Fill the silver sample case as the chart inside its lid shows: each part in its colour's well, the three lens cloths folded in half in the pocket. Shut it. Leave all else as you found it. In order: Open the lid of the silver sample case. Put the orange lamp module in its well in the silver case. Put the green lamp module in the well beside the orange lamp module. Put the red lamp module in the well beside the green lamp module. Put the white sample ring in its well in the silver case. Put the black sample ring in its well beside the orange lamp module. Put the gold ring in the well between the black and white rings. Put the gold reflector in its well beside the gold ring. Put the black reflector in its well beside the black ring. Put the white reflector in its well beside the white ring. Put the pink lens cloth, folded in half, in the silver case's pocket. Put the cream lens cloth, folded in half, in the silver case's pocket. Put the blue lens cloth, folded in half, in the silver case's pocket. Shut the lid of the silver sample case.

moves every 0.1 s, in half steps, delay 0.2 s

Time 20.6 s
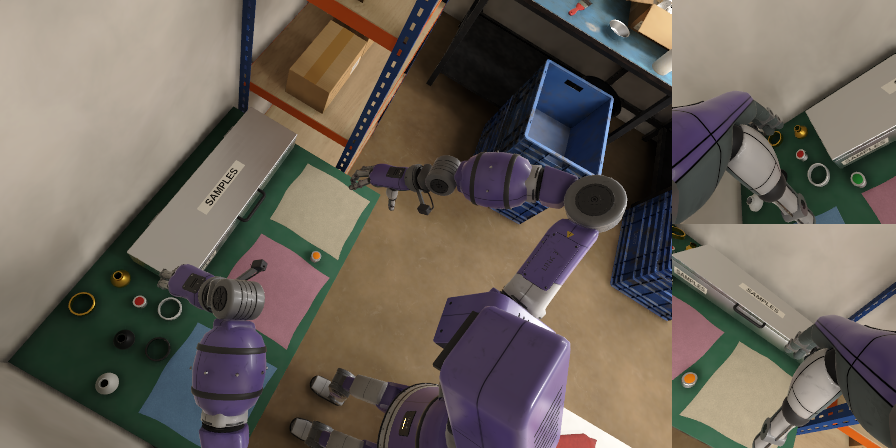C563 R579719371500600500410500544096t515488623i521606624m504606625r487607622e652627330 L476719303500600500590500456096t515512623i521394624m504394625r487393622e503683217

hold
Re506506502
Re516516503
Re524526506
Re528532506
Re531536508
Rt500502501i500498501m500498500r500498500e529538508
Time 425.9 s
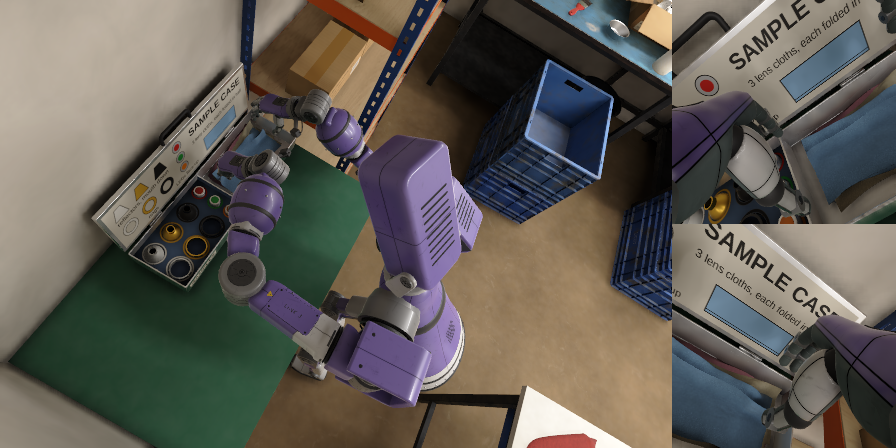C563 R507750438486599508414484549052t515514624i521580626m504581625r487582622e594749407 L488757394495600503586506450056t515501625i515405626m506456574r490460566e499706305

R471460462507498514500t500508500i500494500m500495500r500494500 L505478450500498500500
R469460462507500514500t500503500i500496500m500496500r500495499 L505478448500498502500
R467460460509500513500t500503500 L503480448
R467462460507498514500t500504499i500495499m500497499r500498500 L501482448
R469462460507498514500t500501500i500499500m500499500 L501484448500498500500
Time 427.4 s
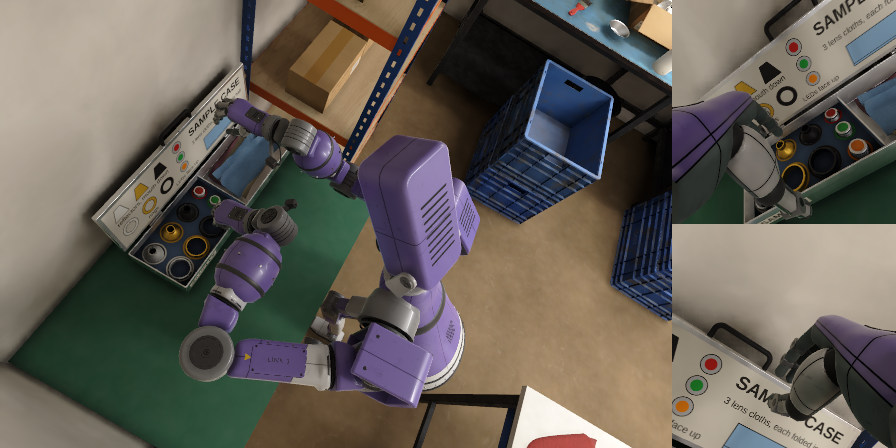C563 R477718408450583527427444539022t515528624i521565626m504565625r487566622e568747395 L490742350490599506588512454057t515503625i515404626m506456574r490460566e487698264

R437496490505500508500 L500488446
R437498492 L500488446500498500500
R441498494502500506500 L499488450500498502500
R449498493502500506500e480480497 L499490456
R464500494502500506500e489480509 L500492468
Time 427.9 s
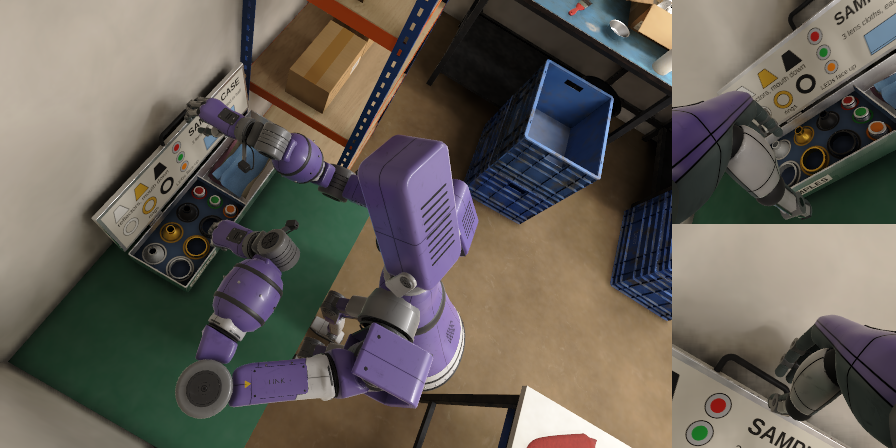C563 R460716406445579529431438537022t515528624i521565626m504565625r487566622e559743390 L490739335488599506589514456057t515503625i515404626m506456574r490460566e488696249

R478498499e495486508 L501494482
L501498492500500500500
hold
hold
hold
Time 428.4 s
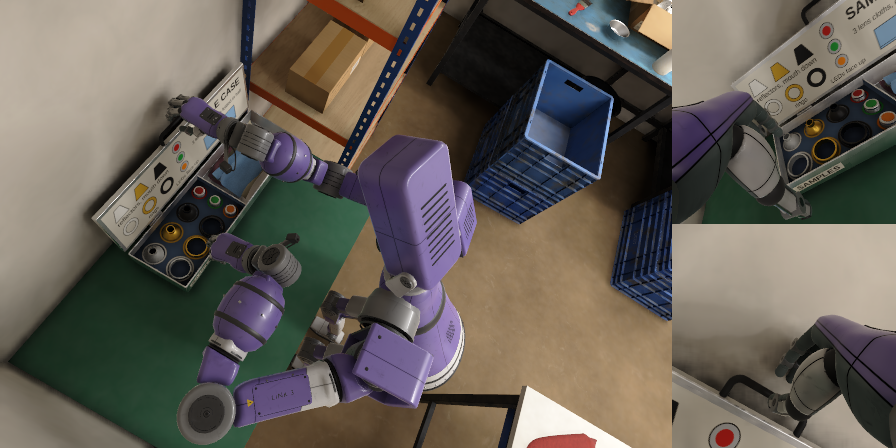C563 R453716405443576530433436536022t515528624i521565626m504565625r487566622e557740391 L490737329487599507588515456057t515503625i515404626m506456574r490460566e490696244

R500500500e503494510
Re510480529
Re515468545
Re515460551
Re515458547
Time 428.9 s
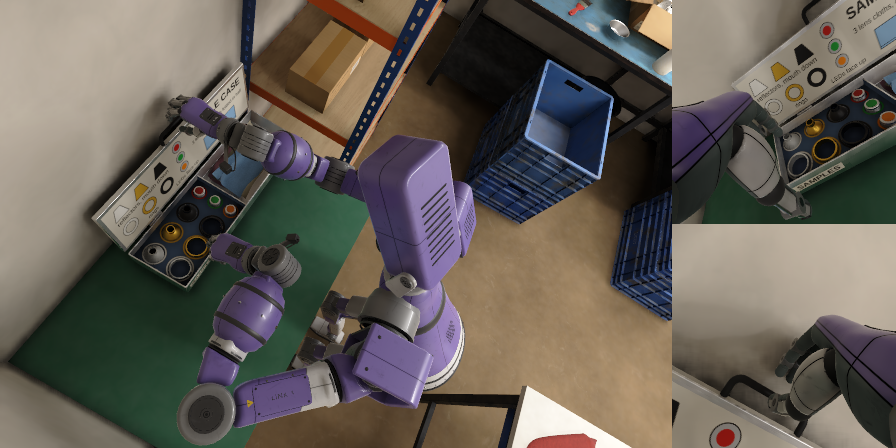C563 R453716405443576530433435536022t515528624i521565626m504565625r487566622e559736396 L490737329487599506588515456057t515503625i515404626m506456574r490460566e490696244

Re513456541
R500500500
hold
hold
hold
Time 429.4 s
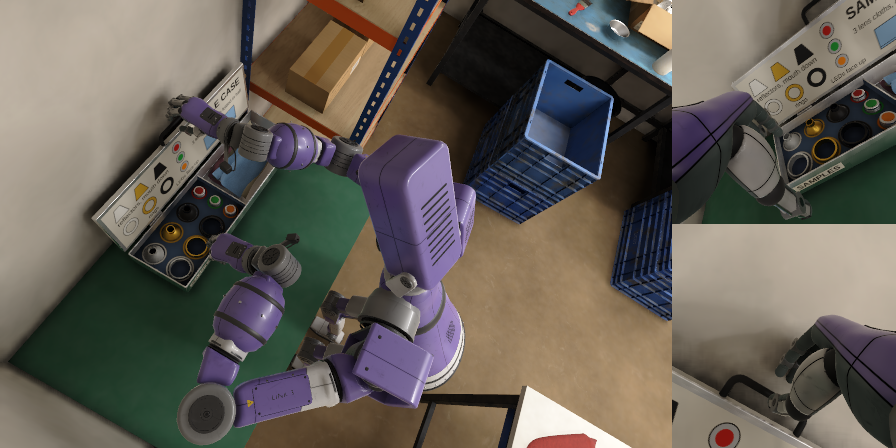C563 R453716405443576530433435536022t515528624i521565626m504565625r487566622e561729404 L490737329487599506588515456057t515503625i515404626m506456574r490460566e490696244

hold
R498502500
R496504500
R496506502
R496506502e500496504
R494508504
R494508504
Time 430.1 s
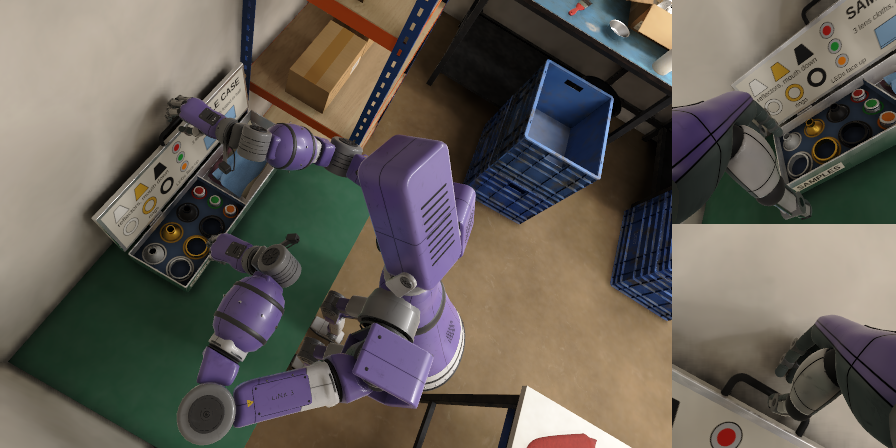C563 R452717405443577530433436536022t515528624i521565626m504565625r487566622e561729404 L490737329487599506588515456057t515503625i515404626m506456574r490460566e490696244

R494508502
R494508502
R494510502
R494510502
R494508504
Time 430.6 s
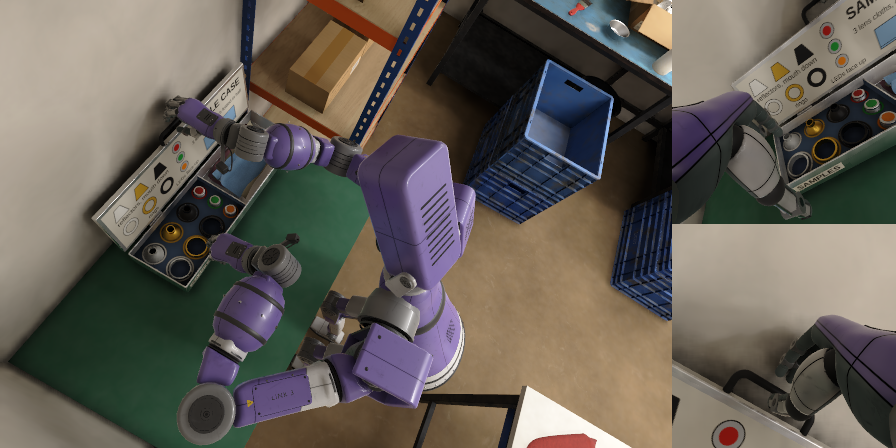C563 R451719406443576530433436536022t515528624i521565626m504565625r487566622e561729404 L490737329487599506588515456057t515503625i515404626m506456574r490460566e489696244

R494508504
R494508502
R494508502
R494508502
R494506502500498498500
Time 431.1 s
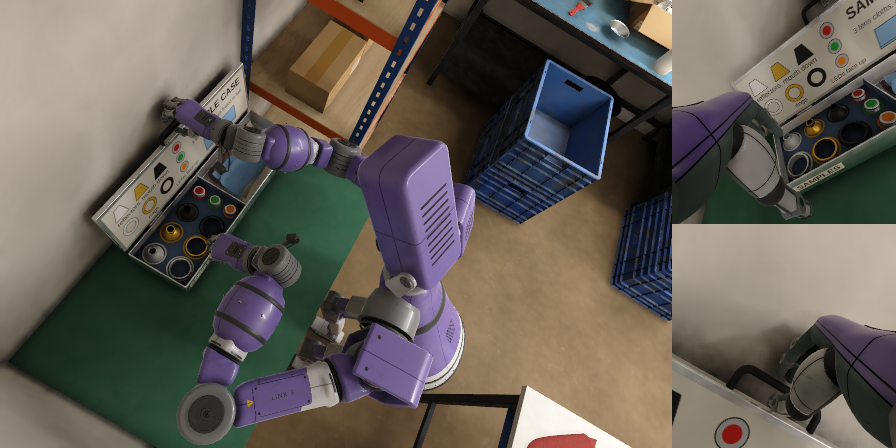C563 R449721407443576530433436536022t515528624i521565626m504565625r487566622e561730403 L490737329487599506588515456057t515503625i515404626m506456574r490460566e489696244

R496504502
hold
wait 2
Rt500502501i500496500m500497500r500497500
Rt500504501i500494500m500495500r500494500
Rt500504500i500494500m500495500
